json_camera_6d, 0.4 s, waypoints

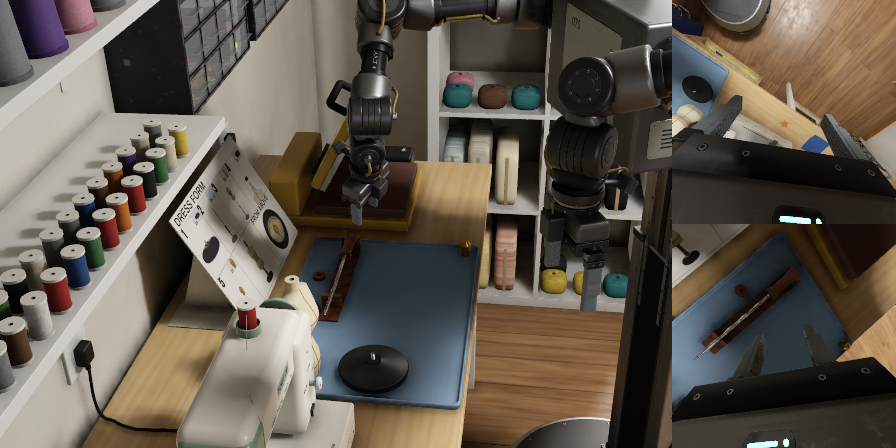R 63 -30 2016, 1 62 78, 57 -64 51, 52. L 331 79 1316, 5 87 50, 22 48 -85, 110. Base. Camera 1167, -5 -87 -50
{"right": {"position": [0.063, -0.030, 2.016], "rotation": [-0.818, -0.445, 0.365, 0.575, -0.643, 0.506], "gripper": 0.052}, "left": {"position": [0.331, 0.079, 1.316], "rotation": [0.975, -0.149, 0.163, 0.215, 0.475, -0.853], "gripper": 0.110}, "base": [0.000, 0.000, 0.000]}

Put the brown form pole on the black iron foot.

{"right": {"position": [0.039, 0.001, 2.073], "rotation": [-0.261, -0.815, 0.517, 0.965, -0.238, 0.111], "gripper": 0.052}, "left": {"position": [0.331, 0.079, 1.315], "rotation": [0.975, -0.149, 0.163, 0.215, 0.475, -0.853], "gripper": 0.110}, "base": [0.000, 0.000, 0.000]}
